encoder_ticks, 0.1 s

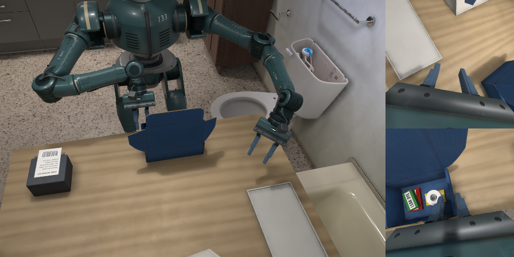R joints 76 31 -79 124 -129 99 88, 436 -77 110, 51 -1 -86, -3 -100 -1, 28. L joints 90 40 -90 49 -62 65 -37, 674 281 138, 35 -48 -80, -68 -72 14, 46. Torso joints 351. Base. Camera 1167 -98 924, -63 19 -75, 24 97 4
2908,2401,1148,3463,579,3180,3047,28,3069,2498,1025,2605,1338,2782,1622,46,351,0,0,2048

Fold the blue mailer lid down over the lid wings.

2899,2403,1141,3457,566,3168,3044,28,3012,2501,1115,2572,1449,2897,1373,46,352,0,0,2048
